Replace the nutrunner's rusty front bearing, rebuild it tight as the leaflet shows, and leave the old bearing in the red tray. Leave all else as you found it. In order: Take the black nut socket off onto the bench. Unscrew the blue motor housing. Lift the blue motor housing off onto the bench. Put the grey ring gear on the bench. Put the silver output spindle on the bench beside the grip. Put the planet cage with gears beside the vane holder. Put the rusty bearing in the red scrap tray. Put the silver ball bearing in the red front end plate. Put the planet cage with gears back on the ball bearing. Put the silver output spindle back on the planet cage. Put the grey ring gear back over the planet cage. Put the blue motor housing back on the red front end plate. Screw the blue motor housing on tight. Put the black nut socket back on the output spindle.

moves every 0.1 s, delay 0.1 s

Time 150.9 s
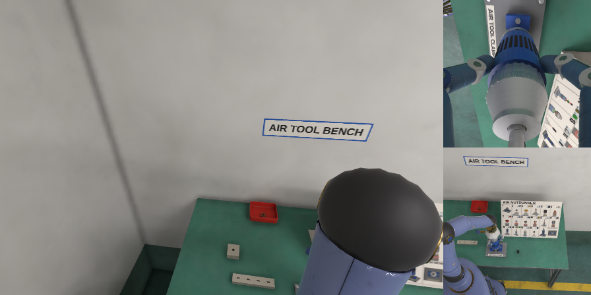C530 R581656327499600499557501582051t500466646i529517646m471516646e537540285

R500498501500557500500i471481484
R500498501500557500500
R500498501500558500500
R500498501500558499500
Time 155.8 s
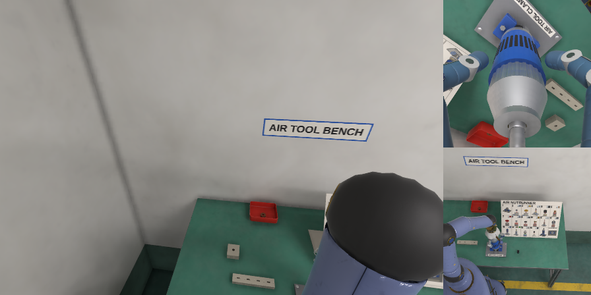C530 R581656327501600500400501493067t500458646i536521646m464521646e539540283

R500500500500504500500t500512500i490494500m510494500
R500499500500509500500t500511500i490494500m510494500
R500499500500527500500t500506498i492495497m508495497
R500500500500546500500t500515494i479489491m520488491
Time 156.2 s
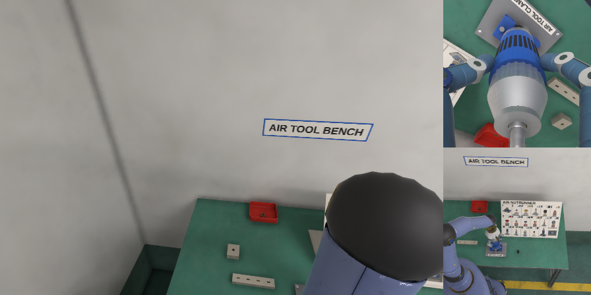C530 R581656327501600500400501503054t500465647i531517647m470518647e539540283

R500501500500556500500t500525489i468483483m531481483
R500500500500557500500
R500500501500558500500
R500500501500558500500
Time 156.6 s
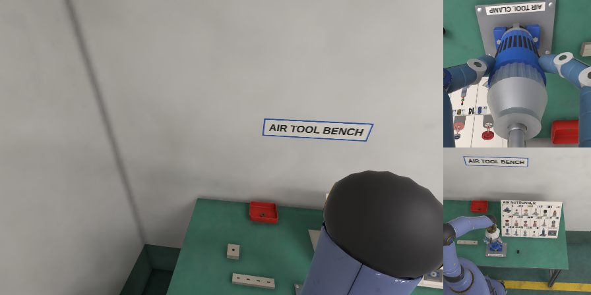C530 R581656327500600499432501573051t500467646i529516646m471518646e538540284

R499500501500558500500
R499500501500558500500
R500500501500557500500
R500500501500558500500
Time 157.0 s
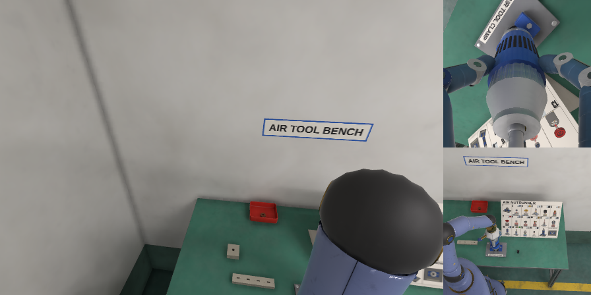C530 R581656327500600499509501600051t500466646i529516646m471517646e538540284

R500500501500558500500
R500500501500558500500
R500500501500558500500
R500500501500558500500
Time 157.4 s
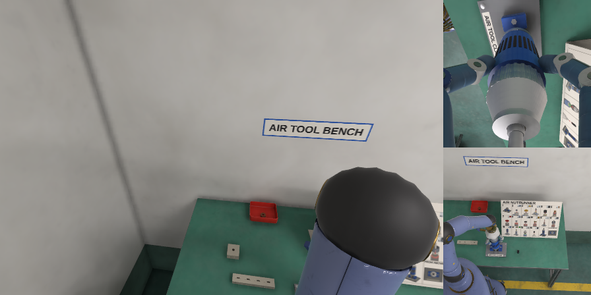C530 R581656328499600499580501561051t500466646i529516646m471517646e537540285

R500500500501558500500
R500500500501558500500
R500500500500558500500
R500500500500557500500m530480484
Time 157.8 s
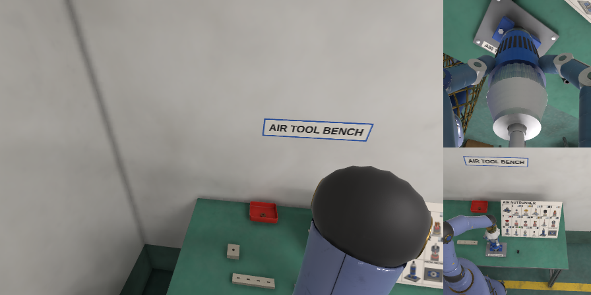C530 R581656328499600501598501482051t500466646i529516646m471517646e536540286

R500500500500558500500
R500499500500558500500
R500499500500558500500e500499500
R500500500500557500500
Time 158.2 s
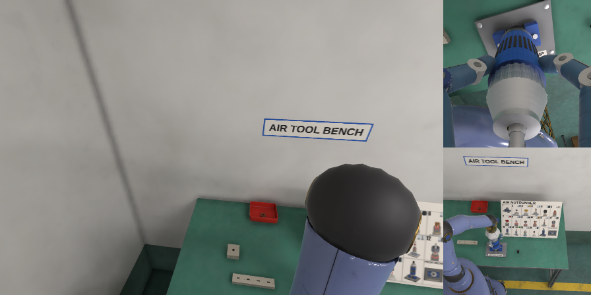C530 R582656327500600501553501415051t500466646i529517646m471517646e535540287

R500500500500558500500
R500500500500554500500
R500500500500535500500
R500500500500513500500
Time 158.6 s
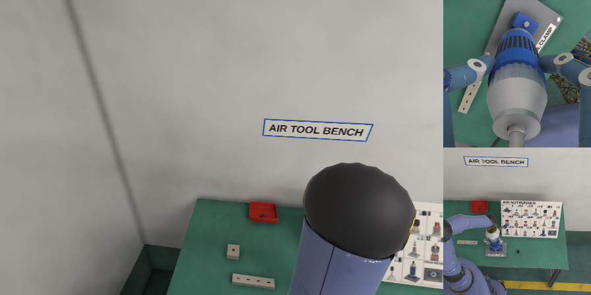C530 R582657327500600501478501402051t500466646i529516646m471517646e535540288

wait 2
Rt500518493i477487490m523485489
R500500500500499500500t500506499i492495498m508494498
R500500500500496500500t500499500i501500500m500500501
R500500500500491500500t500499500i501501500m499501500
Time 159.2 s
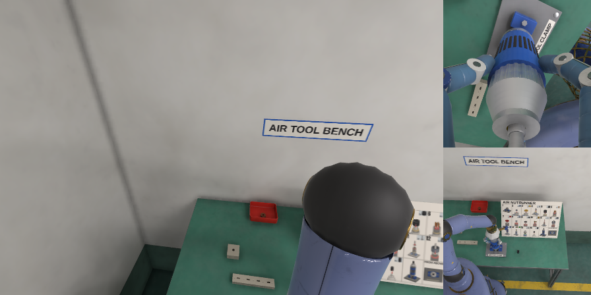C530 R582657327500600501474501403053t500465646i529517646m470517646e534540288

R500500500500473499500t500499500i501501500m499501500
R500500501500454499500t500498500i502501500m499501500
R499500500500444500500t500495500i505502500m496503500
R500500500500443500500t500494500i506503500m495503500
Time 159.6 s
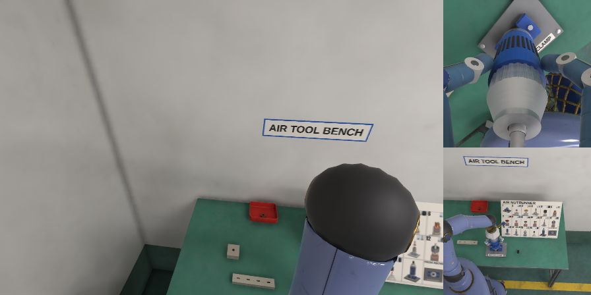C530 R582657327500600501520501402058t500463646i531519646m468518647e535540287

R500500500500442500500t500496500i504502500m496502500
R500499500500441500500
R500499500500443500500
R500500500500443500500
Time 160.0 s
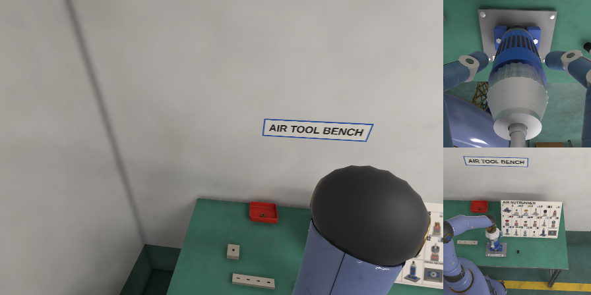C530 R581657327500600501586501450067t500458646i536521646m464521647e536540286

R500500500500443500500
R500499500500443500500
R500499500500443500500
R500500500500442500500
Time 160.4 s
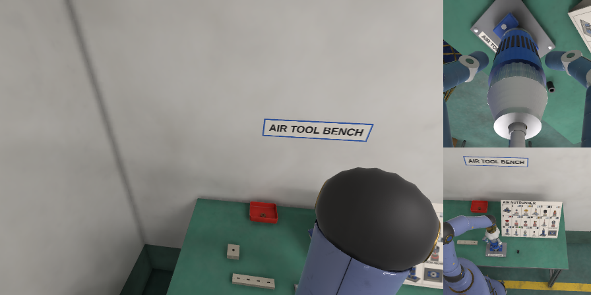C530 R581656327500600500596500530067t500458646i536521646m464521647e537540285

R500500500499443500500
R500500500499442500500
R500500501500442500500
R500500501500442500500
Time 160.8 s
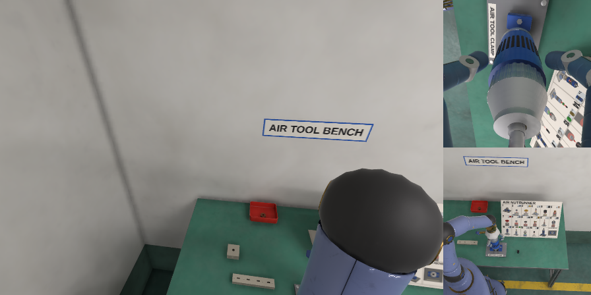C530 R581657327500600499543501590067t500458646i536521646m464521647e538540285

R500500500500442500500
R500500500500443500500
R500500500500442500500
R501500500500442500500
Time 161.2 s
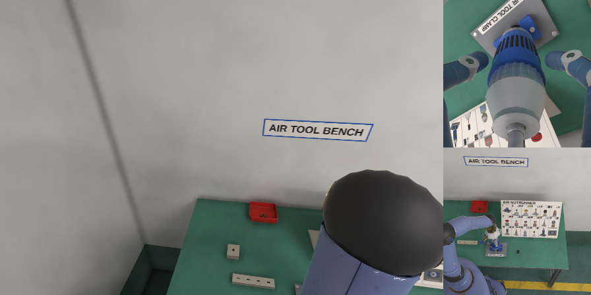C530 R581657327500600500462500592067t500458646i536521646m464521647e538540284

R501500500500443500500
R500501500500442500500
R500501500500442500500
R500500500500446500500
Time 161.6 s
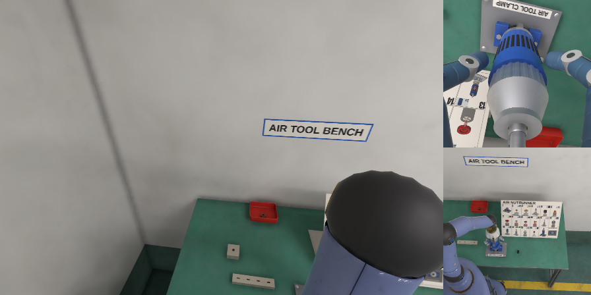C530 R581657327500600500406500534067t500458646i536521646m464521647e539540284

R500499500500465499500
hold
R499500500500498500500
hold
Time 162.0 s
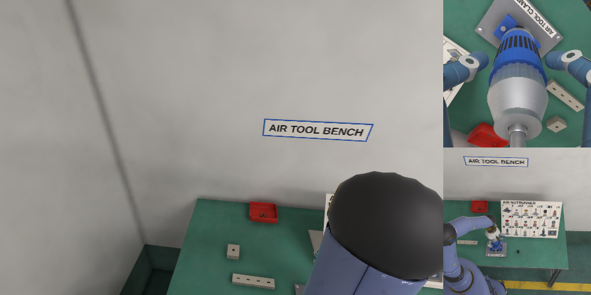C530 R582657327501600500400501493067t500458646i536521646m464521647e540540283

hold
Rt500502500i498499500m503499500
R500499500500502500500t500508500i493496500m508496500
R500499500500504500500t500512500i490494500m511494500
R500499500500509500500t500511500i490494500m510494500
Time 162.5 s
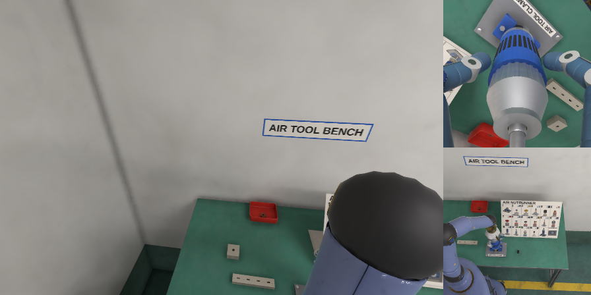C530 R581657327501600500400501494062t500461646i534520646m466520647e540540283

R500500501500527500500t500505499i492496498m508495498
R500500501500546500500t500514494i480489491m520488491
R500500500500556500500t500524489i468483483m530482483
R500500500500557500500t500525489i468483483m530482483
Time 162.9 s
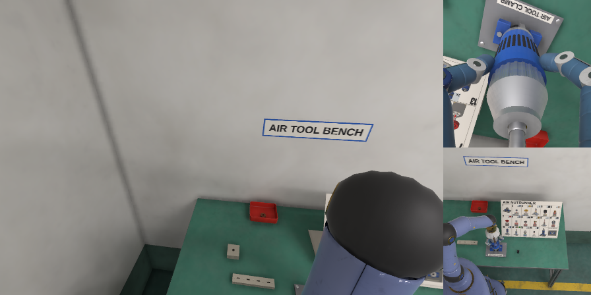C530 R581657327501600500409501540052t500465646i531516646m472516647e539540284

R500499500500557500500i468484484
R499499500500558500500
R499499500500558500500
R500499500500558500500
